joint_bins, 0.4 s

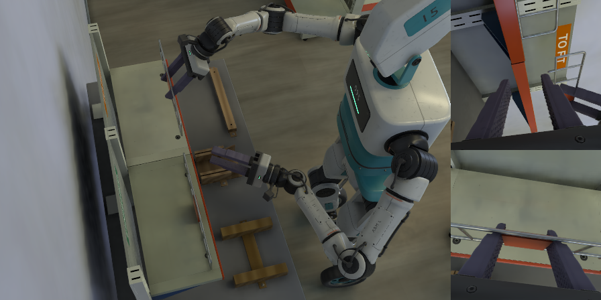R joints 81 26 -54 80 -129 88 33, 686 -157 1122, 61 9 -79, 15 -99 0, 60. L joints 35 39 -70 115 -51 -45 1, 558 44 1018, 91 -41 8, -9 -1 100, 46. Torso joints 391. Base. Camera 637 831 2341, -7 -52 -85, -99 10 2

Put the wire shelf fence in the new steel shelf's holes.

129 127 128 124 129 128 126 99 128 128 128 128 128 128 128 91 128 128 128 128
